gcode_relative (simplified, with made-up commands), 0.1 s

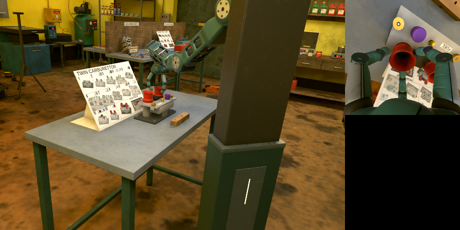R 626 100 140, 0 0 -100, -67 74 0, 67, tips 0 -42 153, 37 21 152, -36 21 152. Base. Camera -820 511 545, 89 -31 -35, -30 -95 7

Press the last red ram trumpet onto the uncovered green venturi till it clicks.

G91 G1 X-3.7 Y-1.1 Z13.2 A0.0 B0.0 C0.5 S67.4
